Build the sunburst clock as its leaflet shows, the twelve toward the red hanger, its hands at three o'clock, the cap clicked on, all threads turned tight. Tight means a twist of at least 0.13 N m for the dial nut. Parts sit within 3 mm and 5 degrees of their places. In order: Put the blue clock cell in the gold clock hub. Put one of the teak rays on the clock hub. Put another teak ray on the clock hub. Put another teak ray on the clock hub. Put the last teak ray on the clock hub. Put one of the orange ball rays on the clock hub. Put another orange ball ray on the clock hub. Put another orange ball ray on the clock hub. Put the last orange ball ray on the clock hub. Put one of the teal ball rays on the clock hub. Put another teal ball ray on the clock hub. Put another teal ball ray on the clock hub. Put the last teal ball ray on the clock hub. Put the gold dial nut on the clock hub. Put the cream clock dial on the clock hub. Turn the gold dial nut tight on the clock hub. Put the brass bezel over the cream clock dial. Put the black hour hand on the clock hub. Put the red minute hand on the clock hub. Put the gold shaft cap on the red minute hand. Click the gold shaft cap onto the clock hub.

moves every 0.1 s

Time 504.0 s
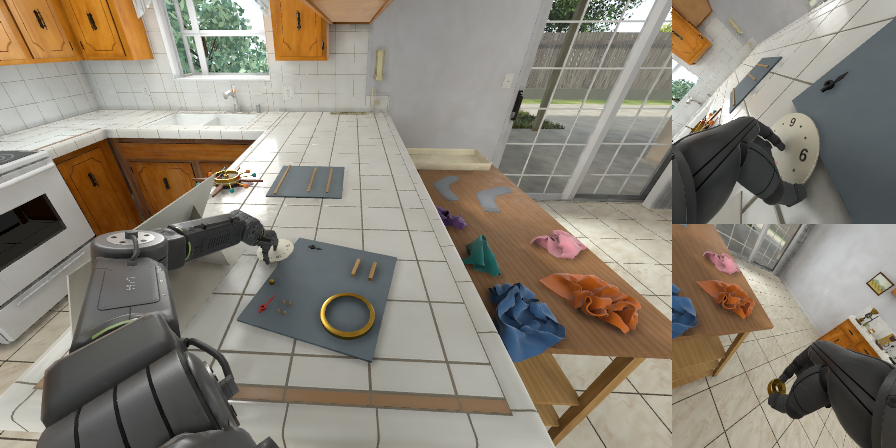C533 R659616310500600500591500542008t513526604i512555606m505538553r491536547l482535542e604569231 L445639424501600504486504401033t513492604i512429605m505463558r492466551l482467546e420572331 E548533

L503500519500481500500
L504499517500482500500
L503499515500484501500
L502500513500486501500t499495500
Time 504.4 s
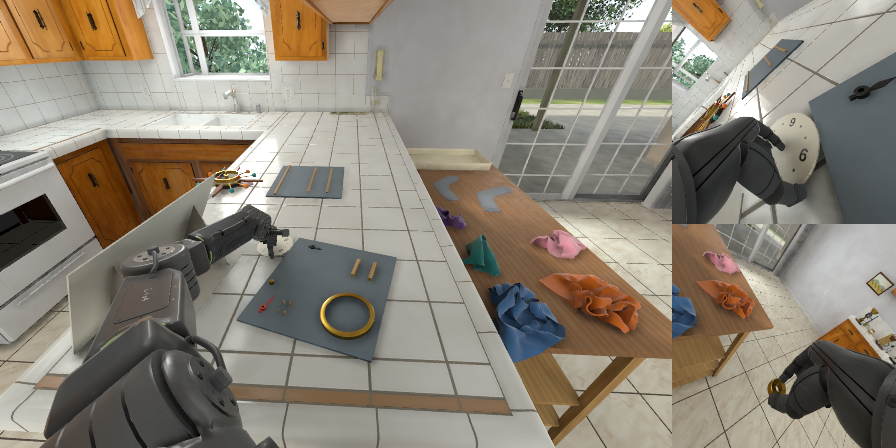C533 R658616310500600500591500542008t513526604i512555606m505538553r491536547l482535542e604569231 L445639430500600503507503400033t513492604i512429605m505463558r492466551l482467546e428580334 E548533

L502500512500488501500
L501500510500490500500t500494500i500504500
Rt500515495i503484495 L501500508500491500500
L501500505500494500500
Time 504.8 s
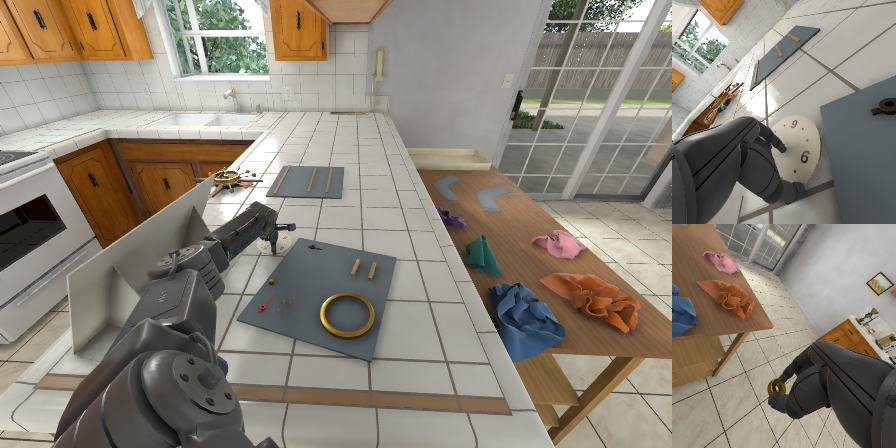C533 R658616310500600500591500542008t513526604i512555606m505538553r491536547l482535542e603569231 L445639434500600502519502402028t512489604i512433605m505463558r492466551l482467546e435583337 E548533

Lt501496500
Lt501497500i501501500
Lt501498500m500500501l500500501
Li501500500r499500501
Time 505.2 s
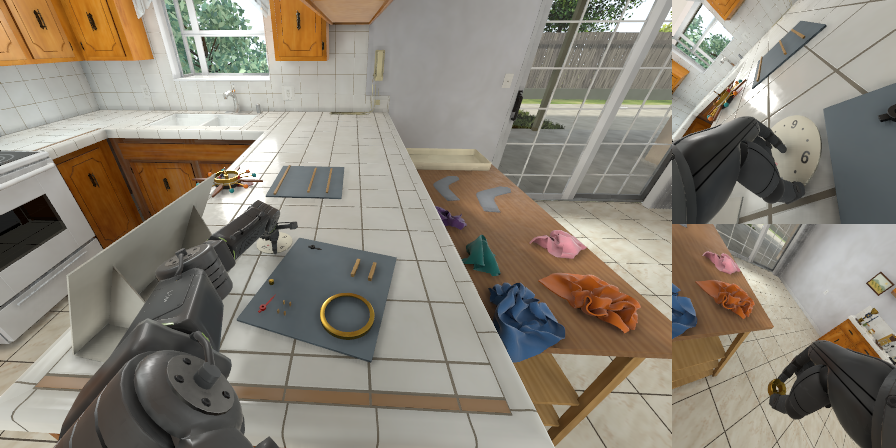C533 R658616310500600500591500542008t512526604i513555606m505538553r491536547l482535542e603569231 L445639435500600502522502403028t512489605i513433605m505463558r492466551l482467547e437583338 E548533

Lm500500502
Lt501499500m500500502r500500502l501500501
hold
Ll501500501
Lt500499500m500500501r500500501l500500501
Rt503515495
hold
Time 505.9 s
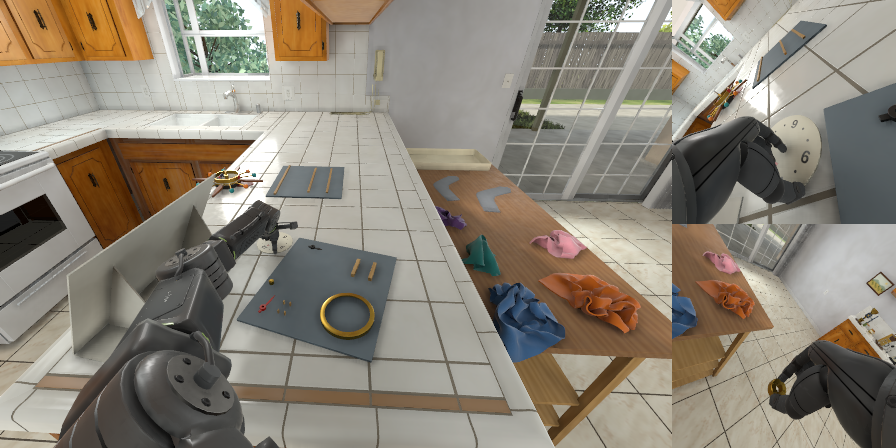C533 R658616310500600500591500542008t512526604i513555606m505538553r491536547l482535542e604569231 L445640435500600502522502403028t512489605i513433605m505463561r492466554l482467549e437583338 E548533

L501495498t501500500i499499500
L502485497t500502500i499497500m500500501r500500501l500500501
L503471493t501505500i500494500
L506456487t500506500i500494500m500500501r500500501
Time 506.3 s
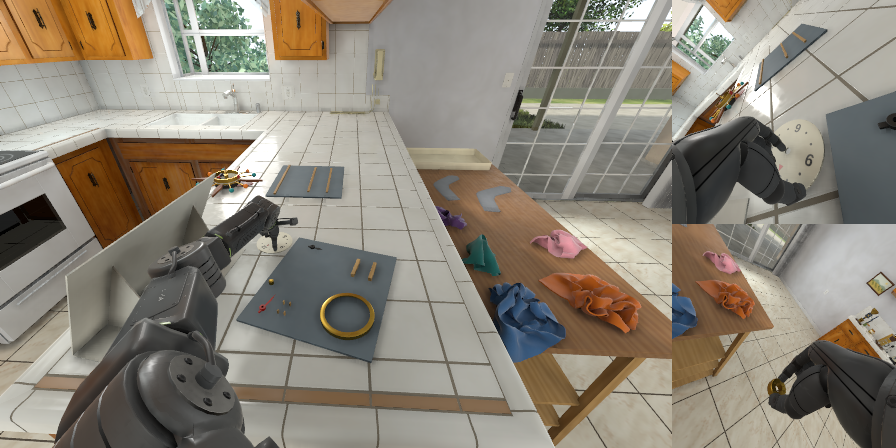C533 R658616309500600500591500542008t513526604i513555606m505538553r491536547l482535542e604569231 L446636434499600502522502403031t512490605i512431605m505463561r492466555l482467549e435582337 E548533

L508447479m500500501
L510442472
L511443466499506500500
L513449462499518500500
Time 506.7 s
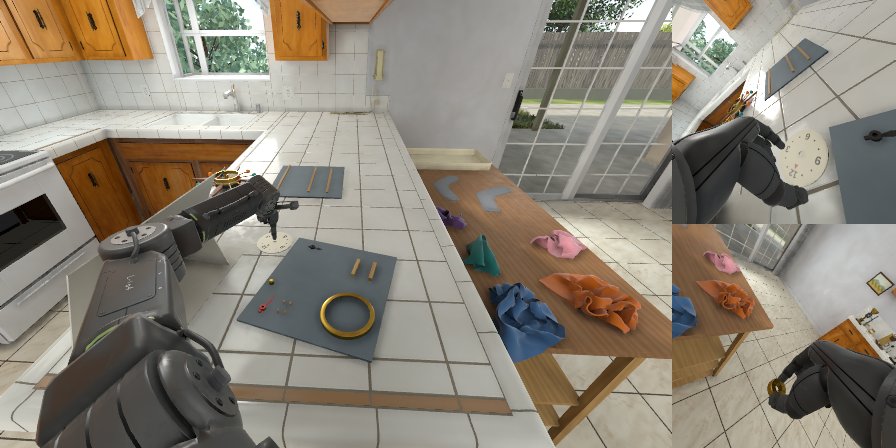C533 R658616309500600500591500542008t513526604i513555606m505538553r491536547l482535542e604569231 L449617426499600503519504402037t512495605i513426605m505463562r492466555l482467550e423570333 E548533

L517453456498528500500e474405481
L519453447498534500500e482401474
L518452441498536499500
L515451438498536499500
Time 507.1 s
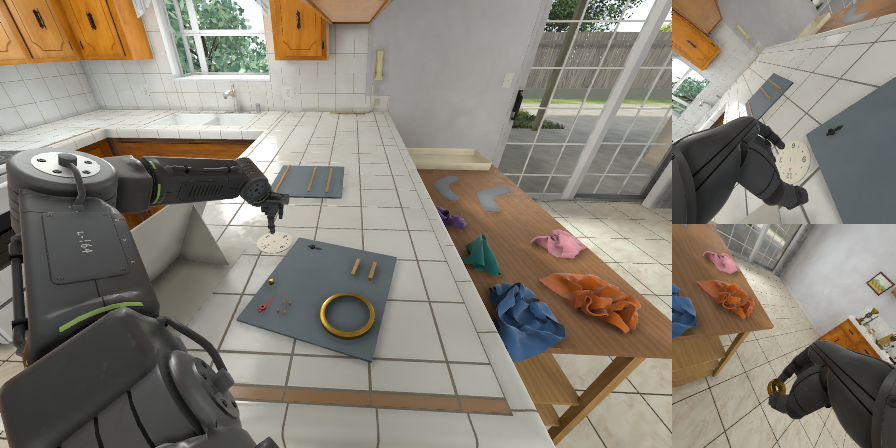C533 R659616309500600500591500542008t513526604i513555606m505538553r491536547l482535542e604568231 L455603413499600503487503401037t512495605i512426605m505463562r492466555l482467550e415539325 E548533

L513451438498536499500
L514450438498536500500
Rt503515495 L515450439498537500500
L517450439498537500500
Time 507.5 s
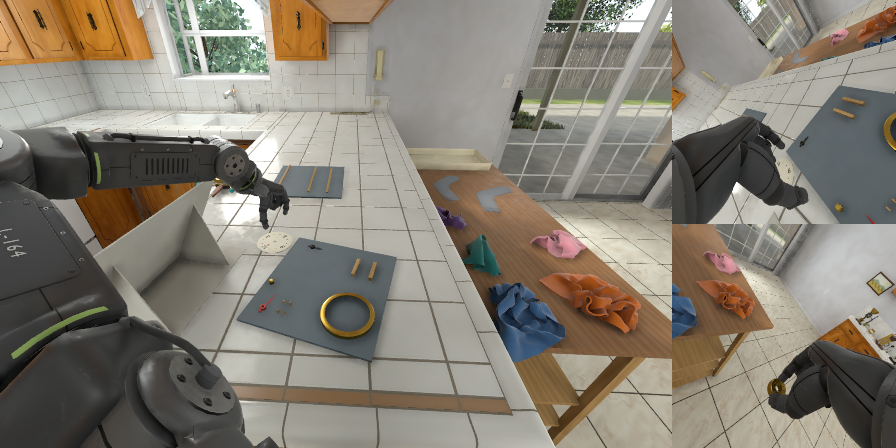C533 R658616310500600500591500542008t514526604i513555606m505538553r491536547l482535542e604568231 L461586392499600502445502416037t512495605i512426605m505463562r492466555l482467550e408527312 E548533

L517450439498538499500
L518450439498538499500
L517450439498538500500
L517450440499537500500
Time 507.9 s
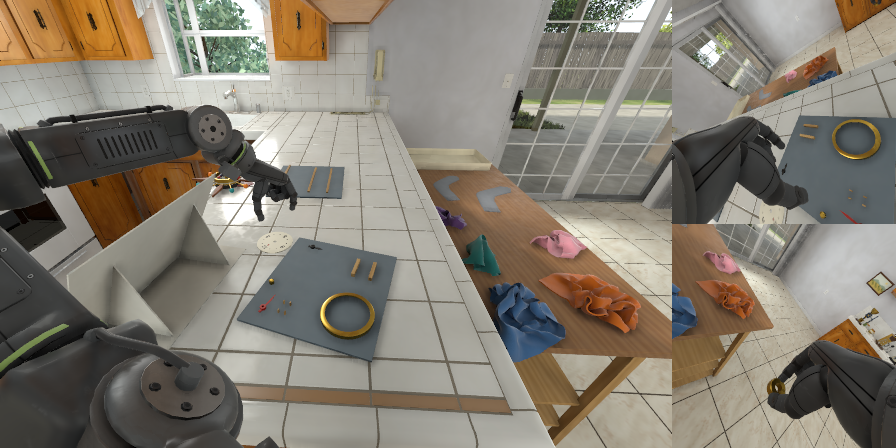C533 R659616310500600500591500542008t514526604i513555606m505538553r491536547l482535542e604568231 L467570373500600501416500445037t512495605i512426605m505463562r492466555l482467550e402530303 E548533

L515455446499534500500
L512463455499528500500
L509474468499520500500e500503503
L505485481
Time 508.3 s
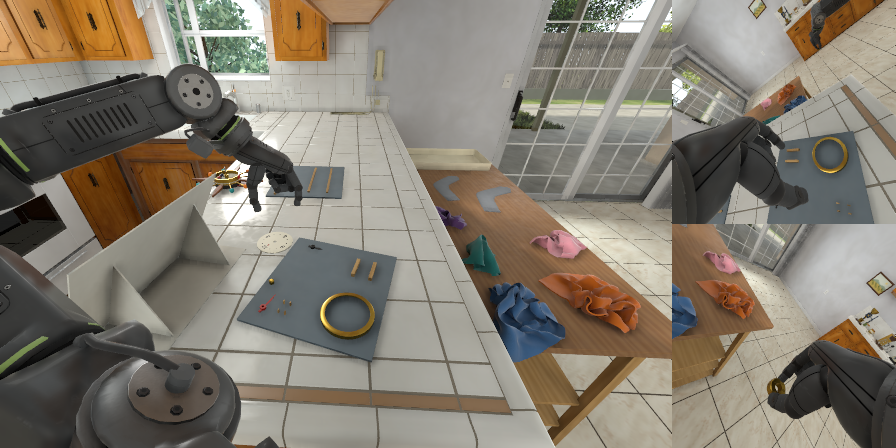C533 R659616310500600500591500542008t514526604i513555606m505538553r491536547l482535542e604569232 L471559360500600501405500470037t512495605i512426605m505463562r492466555l482467550e400532301 E548533

L502492490
L500496495499502499500
L500498497
hold
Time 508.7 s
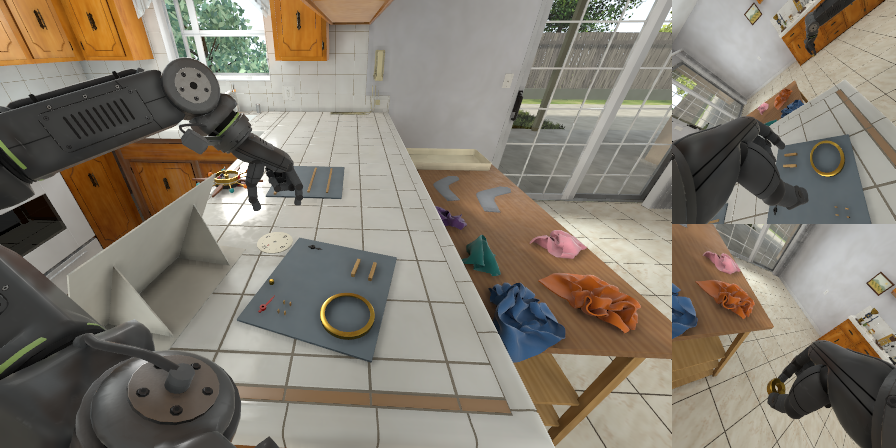C533 R658616310500600500591500542008t514526604i513555606m505538553r491536547l482535542e604569231 L471558358500600500403500475037t512495605i512426605m505463562r492466555l482467550e400532301 E548533

hold
hold
hold
L501500499
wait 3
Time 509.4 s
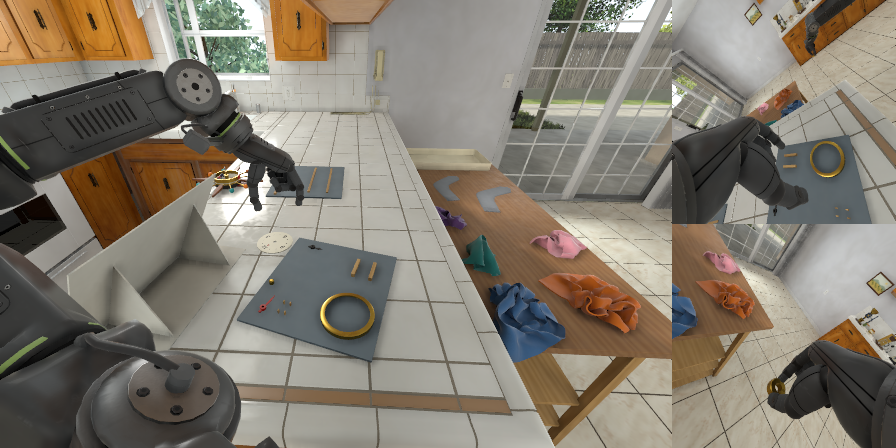C533 R659616310500600500591500542008t514526604i513555606m505538553r491536547l482535542e604569231 L472558358500600500403500475037t512495605i512426605m505463562r492466555l482467550e400532301 E548533

hold
B498501499
B493503495
B486506489
B478509483
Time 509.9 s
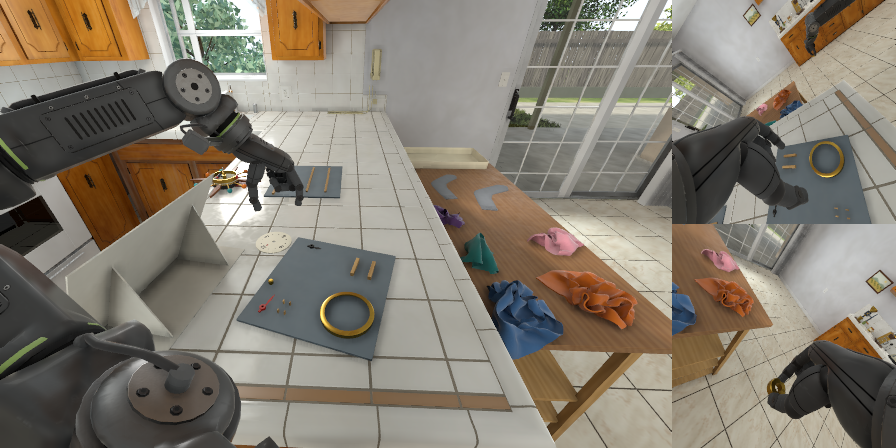C533 R658617309500600500591500542008t514526604i513555606m505538553r491536547l482535542e602568231 L471558358500600500403500475037t512495605i512426605m505463562r492466555l482467550e398532300 E548533

B470512478
B463515472
B457518467
B451520463
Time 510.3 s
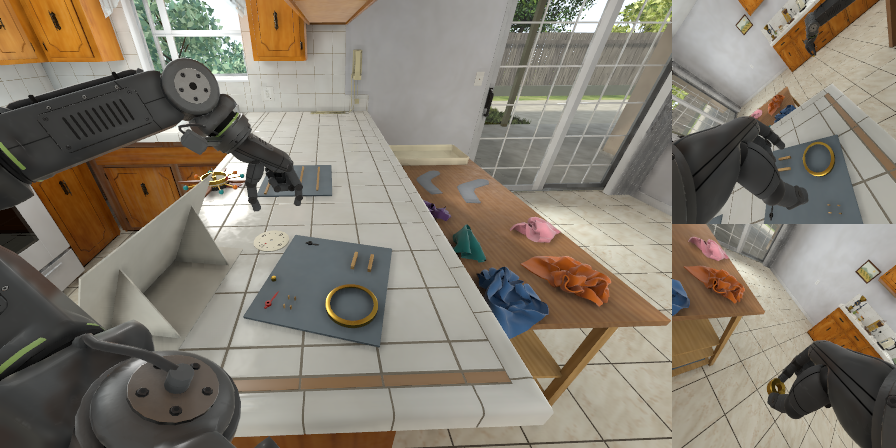C533 R658616310500600500591500542008t514526604i513555606m505538553r491536547l482535542e603568231 L471558358500600500403500475037t512495605i512426605m505463562r492466555l482467550e399532301 E548533

B447523460
B443525457
B439526454
B437527452
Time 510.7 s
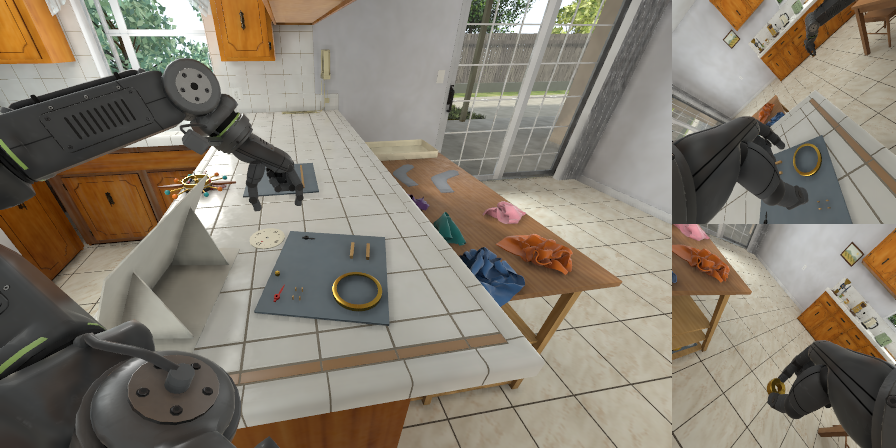C533 R658616310500600500591500542008t514526604i513555606m505538553r491536547l482535542e603569231 L471558358500600500403500475037t512495605i512426605m505463562r492466555l482467550e399532301 E548533

B436528451
L499499499 B435528451
B436528452
B438528453
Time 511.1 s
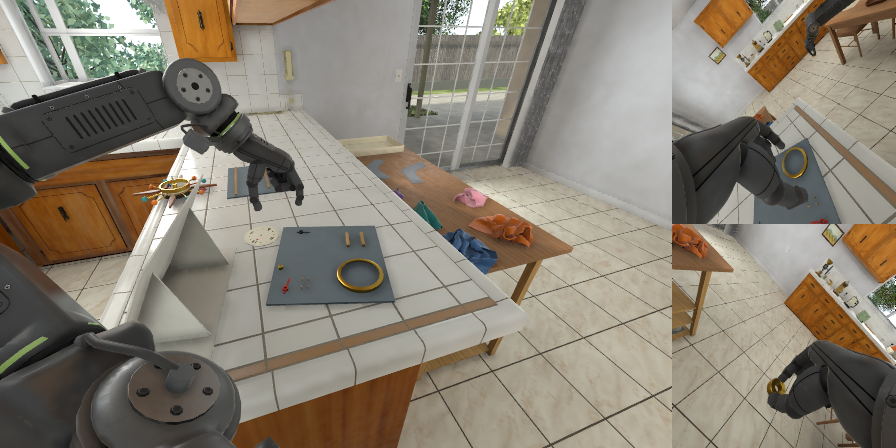C533 R658616310500600500591500542008t514526604i513555606m505538553r491536547l482535542e604569232 L472558358500600500403500475037t512495605i512426605m505463562r492466555l482467550e400532302 E548533

B440527454
B442525456
B446523459
B452520463
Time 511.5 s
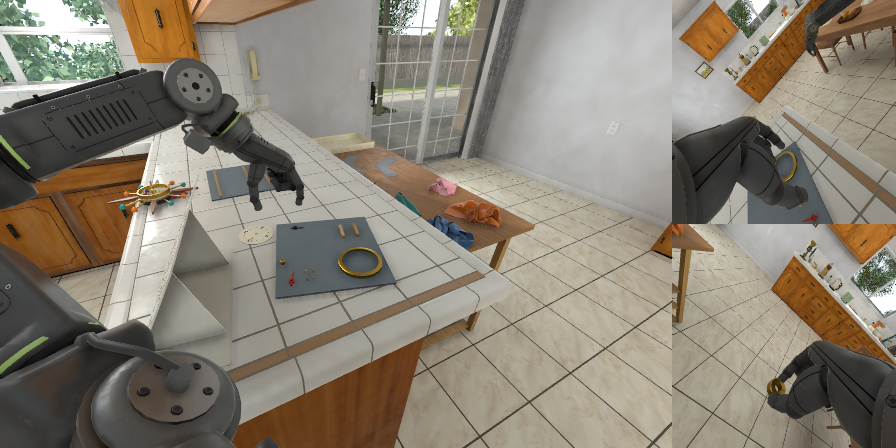C533 R659616310500600500591500542008t514526604i513555606m505538553r491536547l482535542e604569232 L472558358500600500403500475037t512495605i512426605m505463562r492466555l482467550e400532302 E548533

B458518468
B463515473
B470512478
B477509483
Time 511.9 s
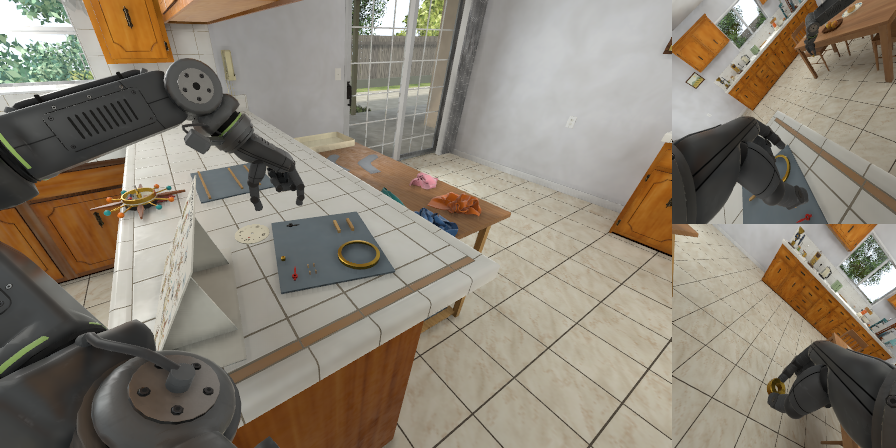C533 R659616310500600500591500542008t514526604i513555606m505538553r491536547l482535542e604569232 L472558358500600500403500475037t512495605i512426605m505463562r492466555l482467550e401532302 E548533

B485506488
B493503494
B496501496
B493501492
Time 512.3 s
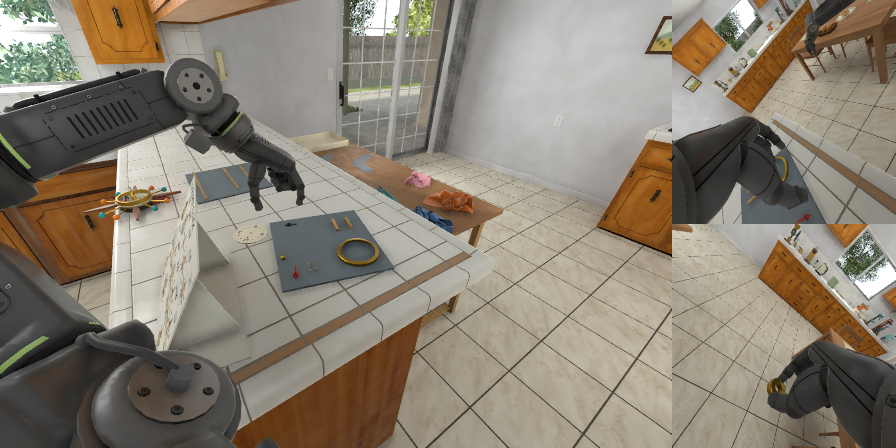C533 R659616310500600500591500542008t514526604i513555606m505538553r491536547l482535542e604569232 L472558358500600500403500475037t512495605i512426605m505463562r492466555l482467550e400532302 E548533

B486502485
B479504478
B472505470
B465506463
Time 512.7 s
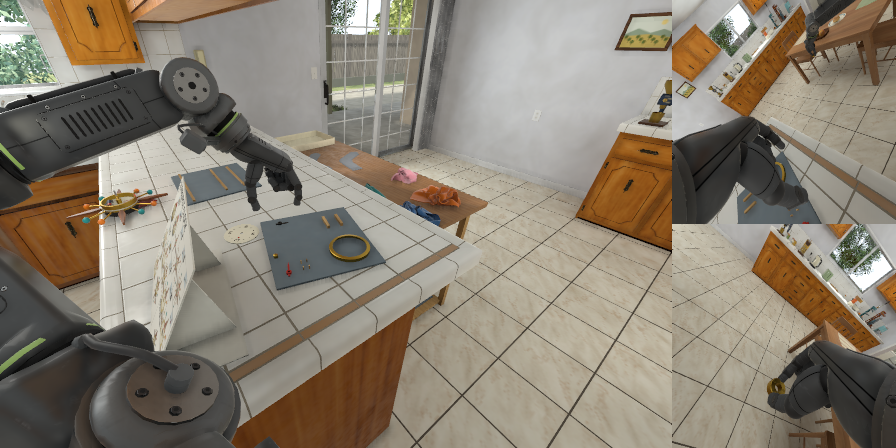C533 R658616309500600500591500542008t514526604i513555606m505538553r491536547l482535542e603568230 L471558358500600500403500474037t512495605i512426605m505463562r492466555l482467550e399532300 E548533

B459507456
B454509450
Rt501516495 B450510445
B445511440
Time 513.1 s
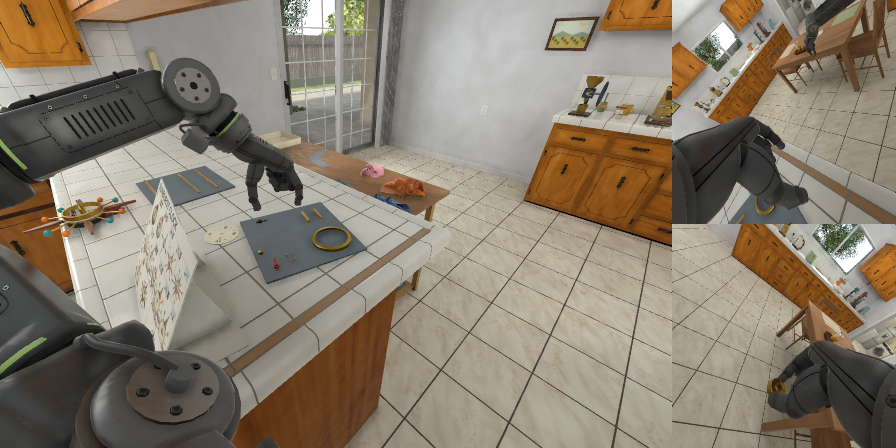C533 R658616310500600500591500542008t514526604i513555606m505538553r491536547l482535542e603568231 L471558358500600500403500475037t512495605i512426605m505463562r492466555l482467550e399532301 E548533

B440512436
B437513432
B434514428
B432515425
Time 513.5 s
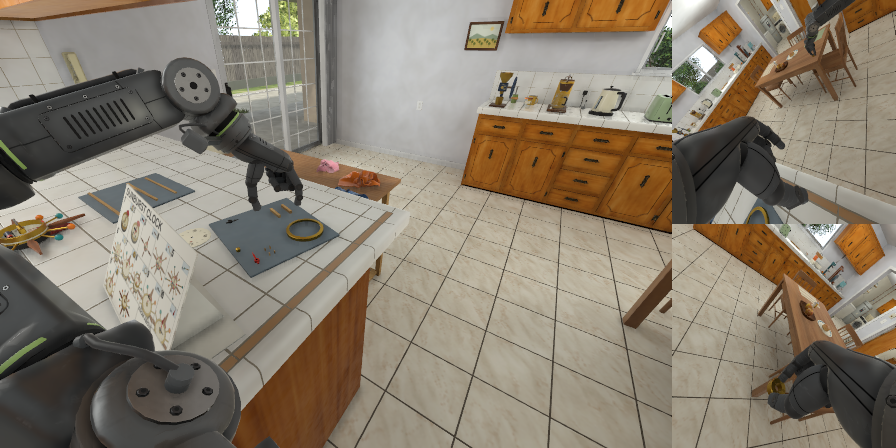C533 R658616310500600500591500542008t514526604i513555606m505538553r491536547l482535542e603569231 L471558358500600500403500475037t512495605i512426605m505463562r492466555l482467550e399532301 E548533

B430515424
B430515424
B429516423
B430516423
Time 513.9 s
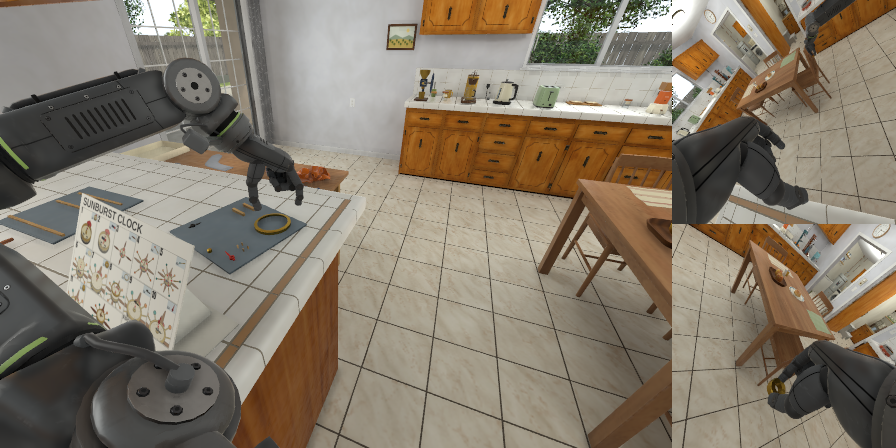C533 R658616310500600500591500542008t514526604i513555606m505538553r491536547l482535542e603569232 L471558358500600500403500475037t512495605i512426605m505463562r492466555l482467550e399532302 E548533

B431515425
B433514427
B435514429
B438513432
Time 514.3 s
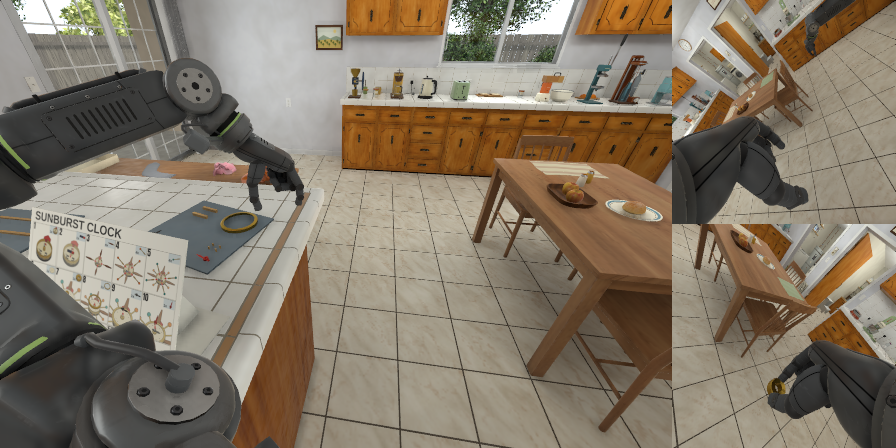C533 R659616310500600500591500542008t514526604i513555606m505538553r491536547l482535542e603569232 L472558358500600500403500475037t512495605i512426605m505463562r492466555l482467550e400532302 E548533

B441512437
B446511441
B451510446
B456508452
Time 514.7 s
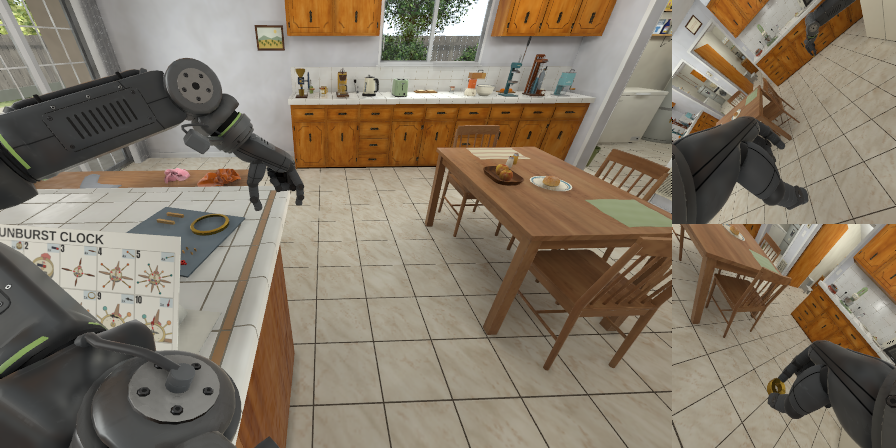C533 R659616310500600500591500542008t514526604i513555606m505538553r491536547l482535542e604569232 L472558359500600500403500475037t512495605i512426605m505463562r492466555l482467550e400532302 E548533

B461507459
B467506465
B474505472
B481503479
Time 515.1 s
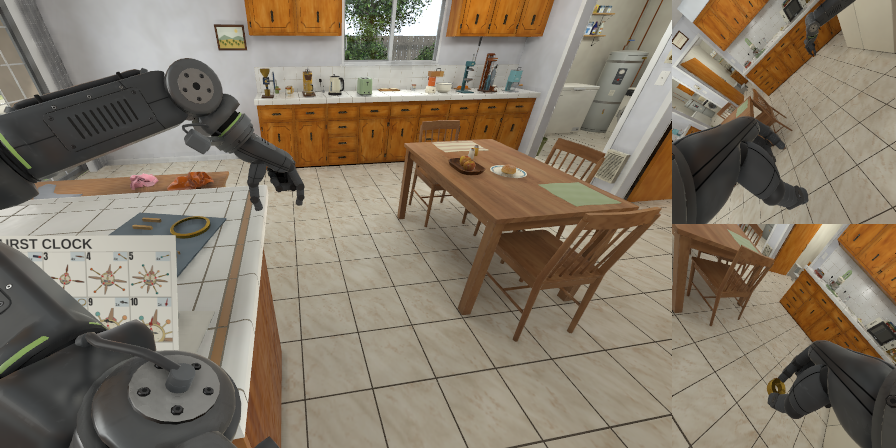C533 R659616310500600500591500542008t514526604i513555606m505538553r491536547l482535542e604569233 L472558359500600500403500475037t512495605i512426605m505463562r492466555l482467550e401532303 E548533

B488502486
B494501493
B496501499
B493504502
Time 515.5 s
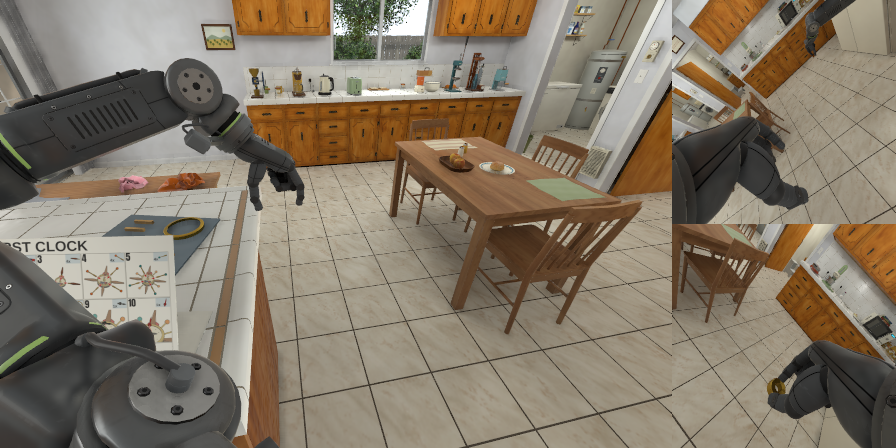C533 R659616310500600500591500542008t514526604i513555606m505538553r491536547l482535542e603569232 L472558358500600500403500475037t512495605i512426605m505463562r492466555l482467550e400532302 E548533

B487508504
B480512505
B474516506
B468520507
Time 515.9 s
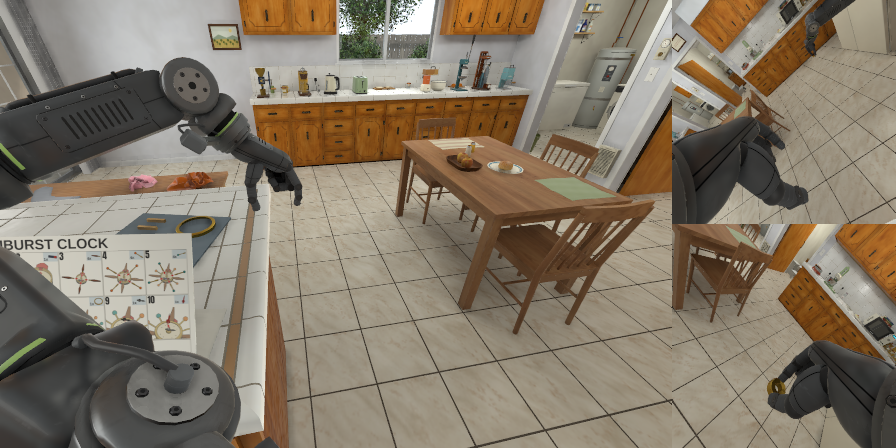C533 R658616310500600500591500542008t514526604i513555606m505538553r491536547l482535542e603568231 L471558358500600500403500474037t512495605i512426605m505463562r492466555l482467550e398532301 E548533

B463523509
B459525510
B454527511
B450530511
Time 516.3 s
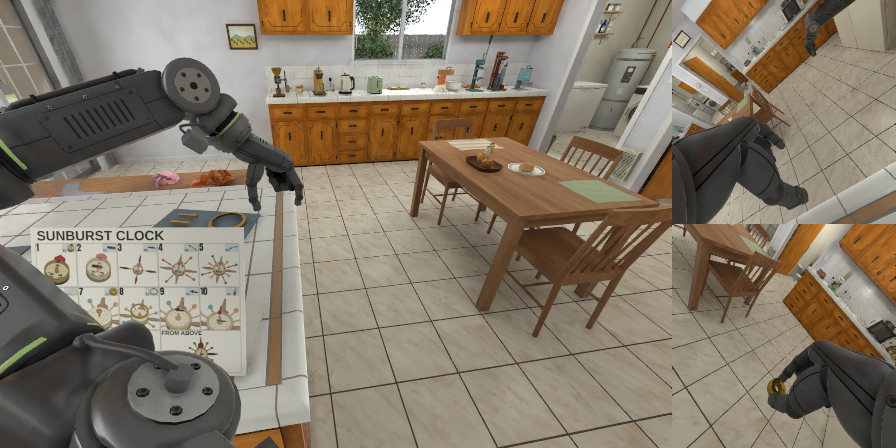C533 R658616310500600500591500542008t514526604i513555606m505538553r491536547l482535542e600568231 L471558358500600500403500475037t512495605i512426605m505463562r492466555l482467550e396532300 E548533

B446533512
B443534513
B441535514
B440536514
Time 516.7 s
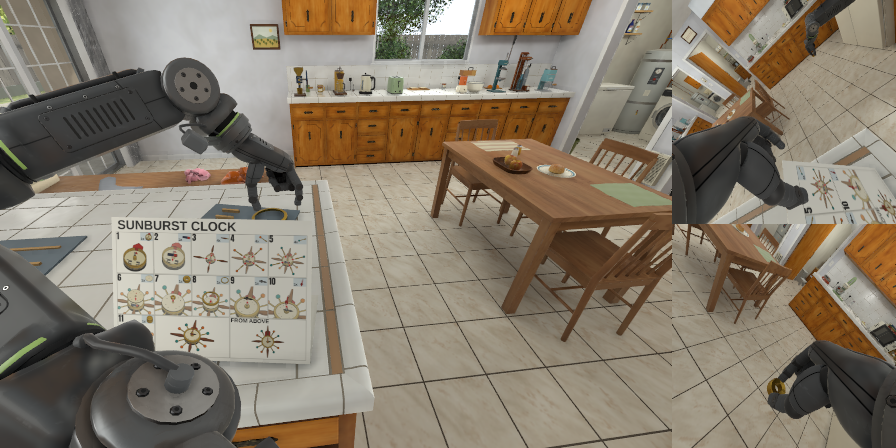C533 R658616310500600500591500542008t514526604i513555606m505538553r491536547l482535542e604569231 L471558358500600500403500475037t512495605i512426605m505463562r492466555l482467550e400532301 E548533

B439537514
B438537514
B438537514
B439536514
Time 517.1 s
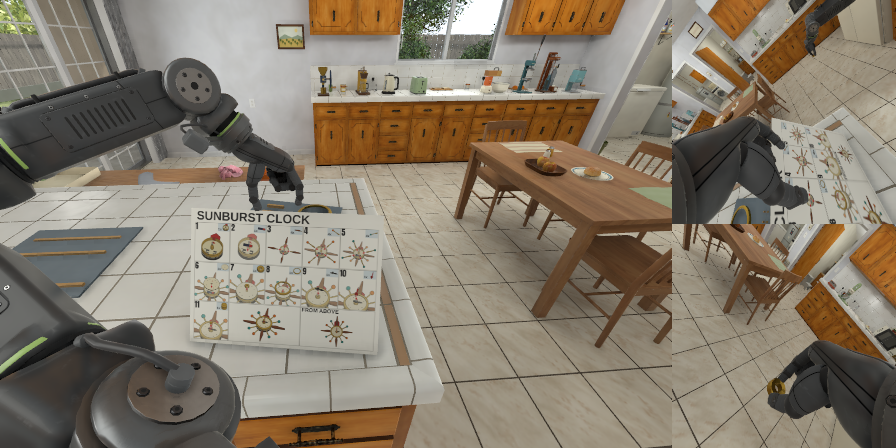C533 R658616310500600500591500542008t514526604i513555606m505538553r491536547l482535542e604569231 L471558358500600500403500475037t512495605i512426605m505463562r492466555l482467550e400532301 E548533

B441535514
B444534514
B446533513
B449531511
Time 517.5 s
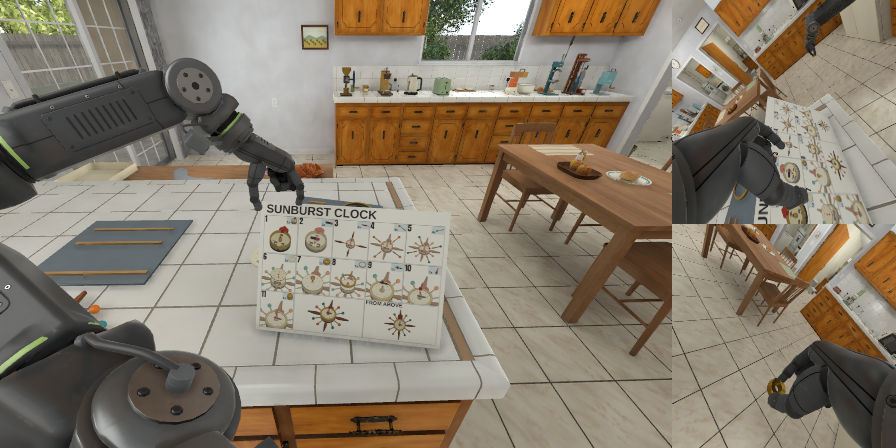C533 R659616310500600500591500542008t514526604i513555606m505538553r491536547l482535542e604569232 L472558358500600500403500475037t512495605i512426605m505463562r492466555l482467550e400532302 E548533

B454528510
B458525510
B463523509
B468520507
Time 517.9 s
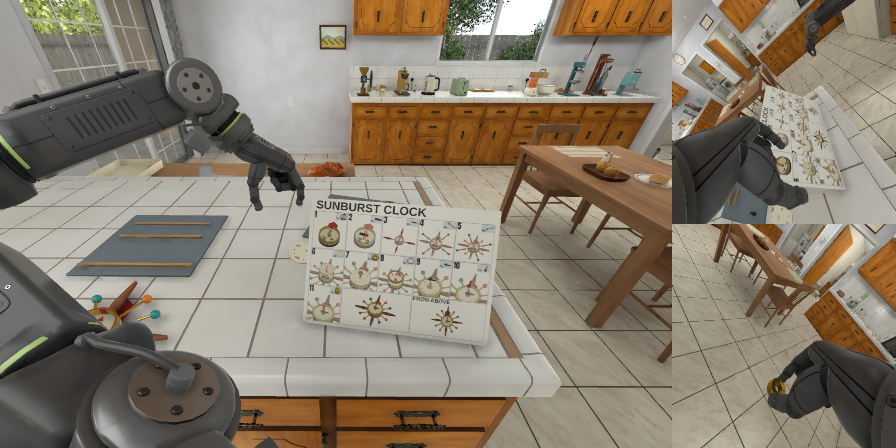C533 R659616310500600500591500542008t514526604i513555606m505538553r491536547l482535542e602569232 L472558358500600500403500475037t512495605i512426605m505463562r492466555l482467550e398532301 E548533

B474516506
B479512505
B485509504
B492505502
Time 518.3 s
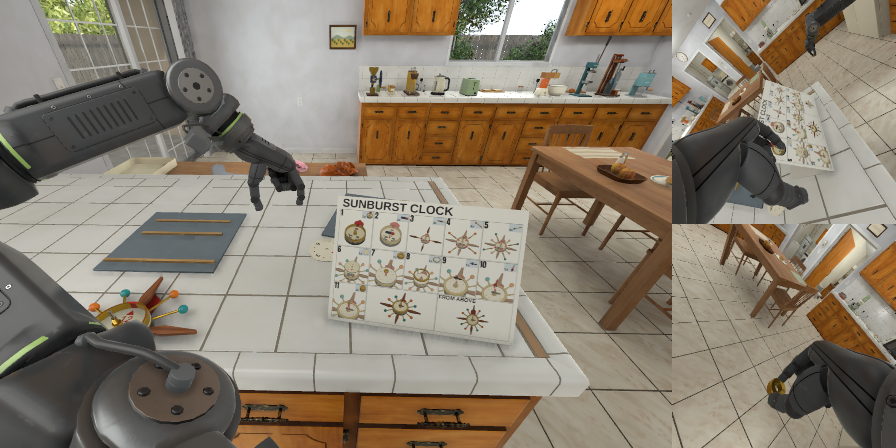C533 R659616310500600500591500542008t514526604i513555606m505538553r491536547l482535542e604569232 L472558358500600500403500475037t512495605i512426605m505463562r492466555l482467550e401532302 E548533

hold
hold
hold
hold
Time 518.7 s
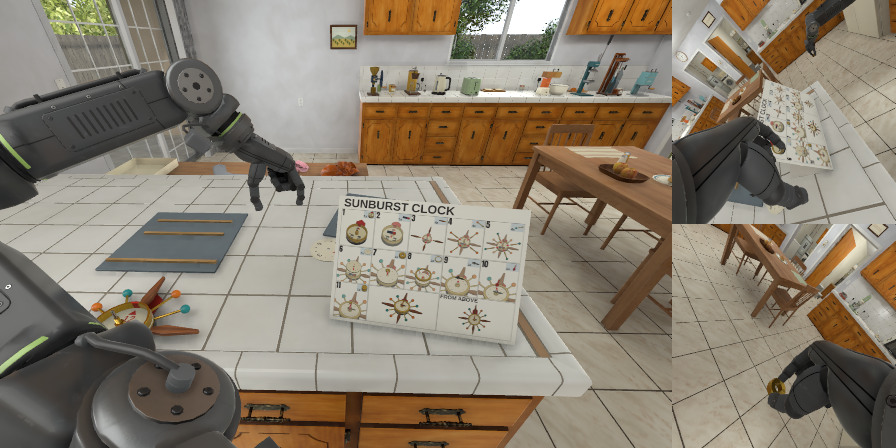C533 R659617310500600500591500542008t514526604i513555606m505538553r491536547l482535542e603569231 L472558358500600500403500475037t512495605i512426605m505463562r492466555l482467550e399532301 E548533

hold
hold
hold
hold
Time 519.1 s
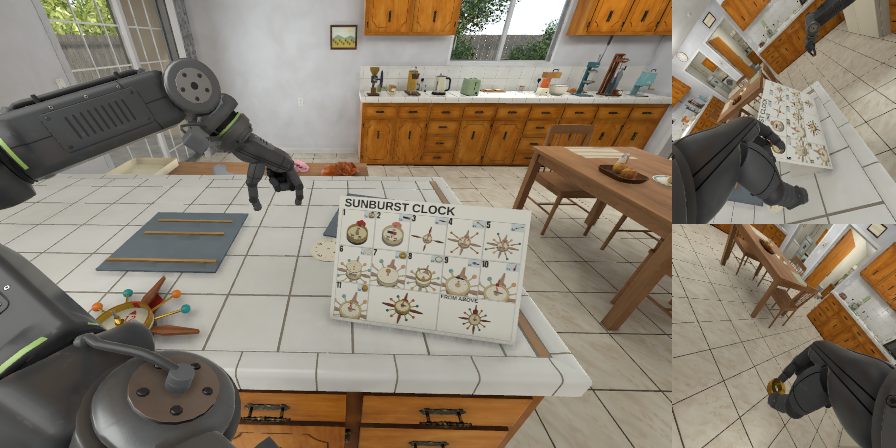C533 R659616310500600500591500542008t514526604i513555606m505538553r491536547l482535542e604569231 L471558358500600500403500475037t512495605i512426605m505463562r492466555l482467550e400532301 E548533

hold
B499505499
B496517496
B492530493
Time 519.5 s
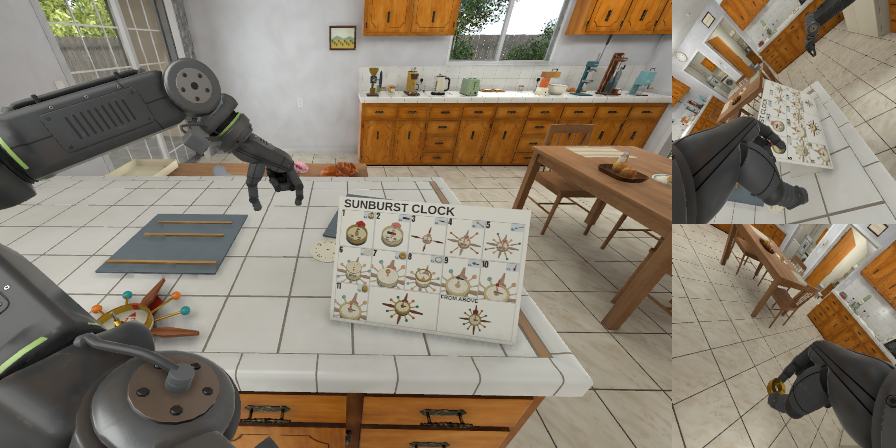C533 R658617310499600500591500542008t514526604i513555606m505538553r491536547l482535542e602569233 L471557358500600500403500475037t512495605i512426605m505463562r492466555l482467550e398532302 E548533

B490541490
B488548489
B487551488
B488550488
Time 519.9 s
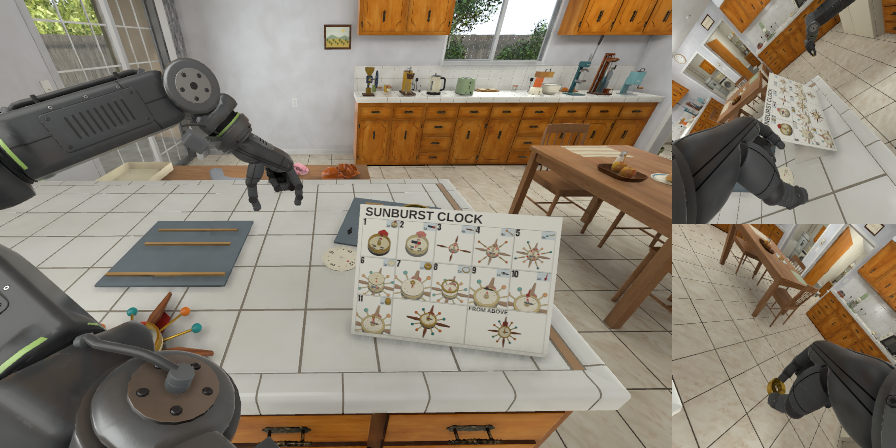C533 R659616310500600500591500542008t514526604i513555606m505538553r491536547l482535542e604569231 L471558358500600500403500475037t512495605i512426605m505463562r492466555l482467550e400532301 E548533

B489544489
B491535491
B494523494
hold
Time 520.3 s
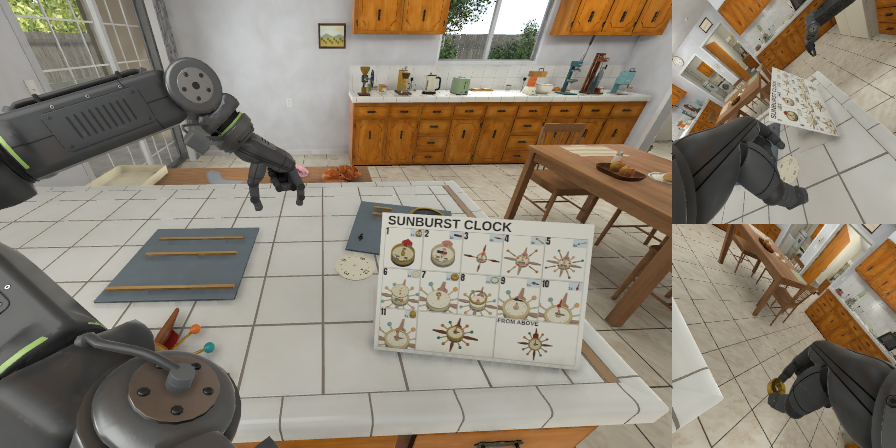C533 R659616309500600500591500542008t514526604i513555606m505538553r491536547l482535542e605569230 L472558358501600500403501475037t512495605i512426605m505463562r492466555l482467550e401532300 E548533

hold
hold
hold
hold
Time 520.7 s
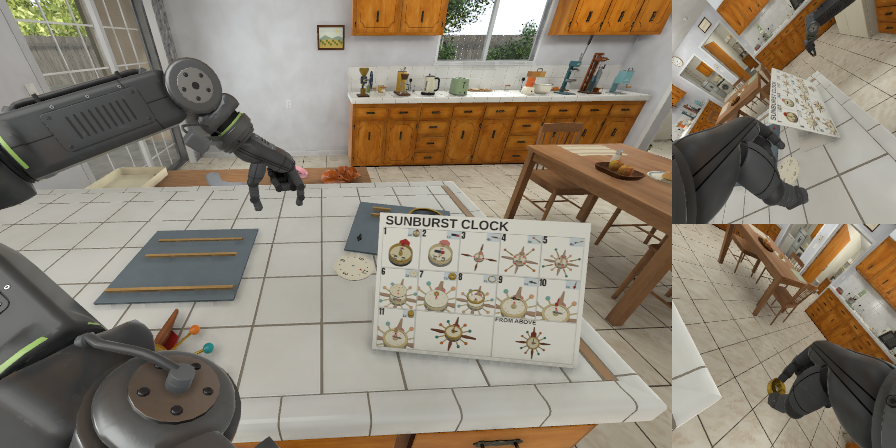C533 R659617310500600500591500541008t514526604i513555606m505538553r491536547l482535542e603569232 L472557358500600500403500475037t512495605i512426605m505463562r492466555l482467550e399532302 E548533

hold
hold
hold
hold
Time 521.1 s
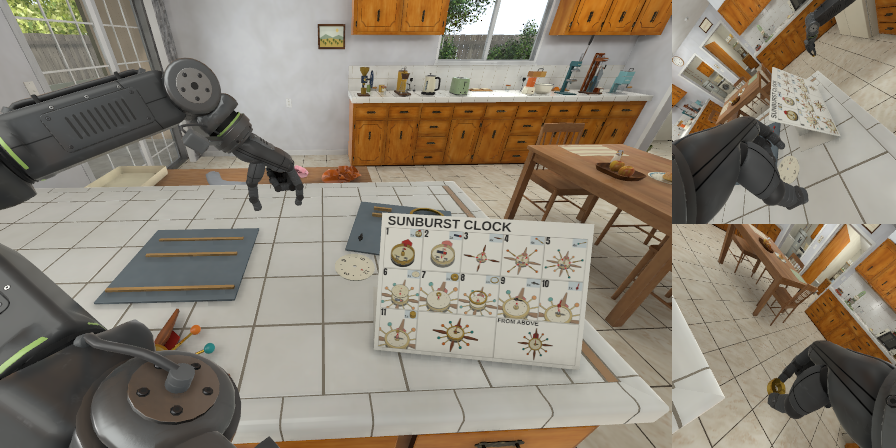C533 R659616310500600500591500542008t514526604i513555606m505538553r491536547l482535542e604569231 L472558358500600500403500475037t512495605i512426605m505463562r492466555l482467550e400532301 E548533

hold
hold
hold
L504510508
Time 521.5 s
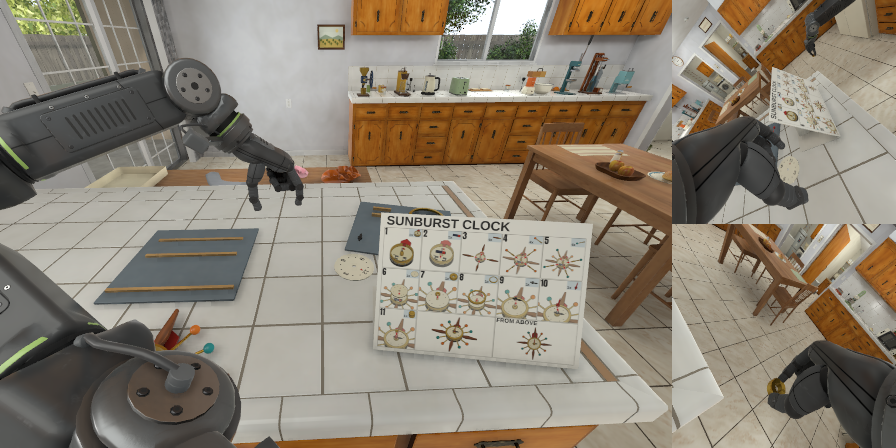C533 R658616310500600500591500542008t514526604i513555606m505538553r491536547l482535542e604569231 L471558358500600500403500475037t512495605i512426605m505463562r492466555l482467550e400532301 E548533

L511522518
L519537531501500500500
L524548540
L526555546
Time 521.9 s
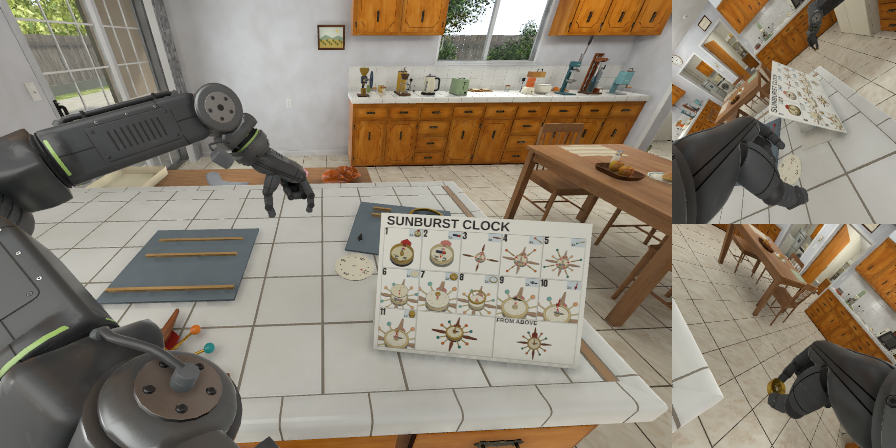C533 R659616310500600500591500542008t514526604i513555606m505538553r491536547l482535542e604569232 L476568367500600500403500475037t512495605i512426605m505463562r492466555l482467550e403536310 E548533

L527557548502499500500
L528558549
L528558549503499501500
L528559549
